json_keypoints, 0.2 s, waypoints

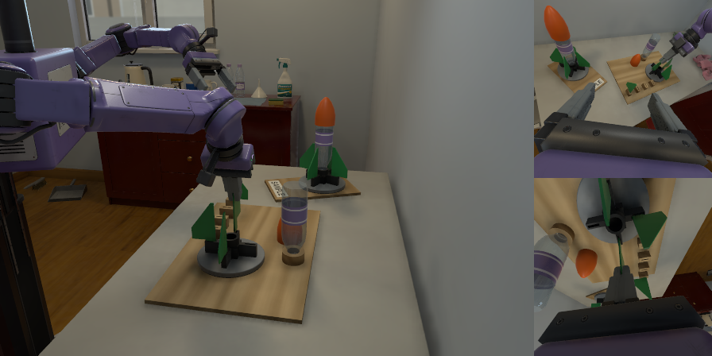R 517 -301 144, 15 40 -90, -93 36 0, 2. L 516 81 310, 41 -68 -61, -81 -58 10, 94. Base. Camera 437 -1103 486, 17 92 -36, 98 -18 0
{"right": {"points": [498.9, -349.3, 252.4, 527.3, -304.9, 144.0, 506.7, -297.0, 144.1]}, "left": {"points": [467.1, 163.1, 382.4, 470.1, 48.5, 315.2, 562.5, 114.3, 303.9]}, "base": [0.0, 0.0, 0.000]}

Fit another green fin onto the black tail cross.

{"right": {"points": [499.0, -348.2, 249.7, 526.5, -303.5, 141.3, 507.7, -296.3, 141.4]}, "left": {"points": [466.9, 163.1, 382.4, 469.9, 48.5, 315.3, 562.4, 114.3, 303.9]}}
